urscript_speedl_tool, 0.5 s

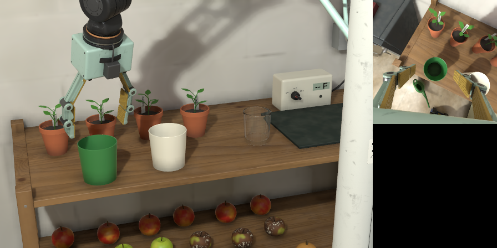R -233 561 1419, -16 95 26, 83 -1 56, 130. Camera 721, -1 37 93, 100 2 0

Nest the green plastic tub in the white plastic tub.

speedl(in_tool([0.001, -0.001, 0.009, -0.01, 0.00, 0.00]), a=5)
rq_move(66)
